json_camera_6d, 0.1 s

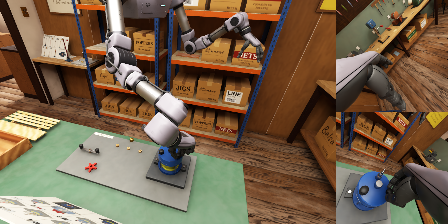R 41 161 639, -1 82 57, 69 -41 60, 14, tips 15 31 124, 22 60 125, 5 59 124, -11 40 66, -27 38 59. L 485 -321 1001, -4 84 54, -83 -33 45, 96, tips 15 12 123, 26 -105 124, 5 -106 125, -16 -106 122, -40 -102 103. Base. Camera 612, 4 -84 -55
{"right": {"position": [0.041, 0.161, 0.639], "rotation": [-0.725, -0.397, 0.562, 0.688, -0.409, 0.599], "gripper": 0.014, "thumb": [0.015, 0.031, 0.124], "index": [0.022, 0.060, 0.125], "middle": [0.005, 0.059, 0.124], "ring": [-0.011, 0.040, 0.066], "little": [-0.027, 0.038, 0.059]}, "left": {"position": [0.485, -0.321, 1.001], "rotation": [-0.553, 0.437, -0.710, -0.833, -0.328, 0.447], "gripper": 0.096, "thumb": [0.015, 0.012, 0.123], "index": [0.026, -0.105, 0.124], "middle": [0.005, -0.106, 0.125], "ring": [-0.016, -0.106, 0.122], "little": [-0.040, -0.102, 0.103]}, "base": [0.000, 0.000, 0.000]}

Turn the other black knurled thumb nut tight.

{"right": {"position": [0.041, 0.161, 0.639], "rotation": [-0.586, -0.459, 0.668, 0.811, -0.329, 0.485], "gripper": 0.000, "thumb": [0.016, 0.039, 0.122], "index": [0.022, 0.058, 0.125], "middle": [0.005, 0.059, 0.124], "ring": [-0.011, 0.040, 0.063], "little": [-0.027, 0.038, 0.057]}, "left": {"position": [0.485, -0.321, 1.001], "rotation": [-0.552, 0.436, -0.710, -0.833, -0.327, 0.446], "gripper": 0.096, "thumb": [0.015, 0.012, 0.123], "index": [0.026, -0.105, 0.124], "middle": [0.005, -0.106, 0.125], "ring": [-0.016, -0.106, 0.122], "little": [-0.040, -0.102, 0.103]}, "base": [0.000, 0.000, 0.000]}
